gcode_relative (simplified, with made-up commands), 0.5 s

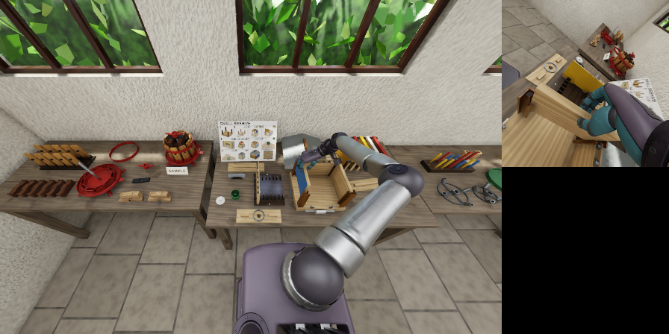R 584 -149 1013, 1 0 -100, 0 100 0, 11, tips 14 33 125, 24 59 125, 6 59 125, -10 43 56, -21 39 53. Base. Head 0 52. Camera 18 152 1759, 61 0 -79, 0 -100 0

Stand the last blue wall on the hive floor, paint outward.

G91 G1 X-0.4 Y0.5 Z-48.5 A0.6 B0.2 C0.0 S0.0
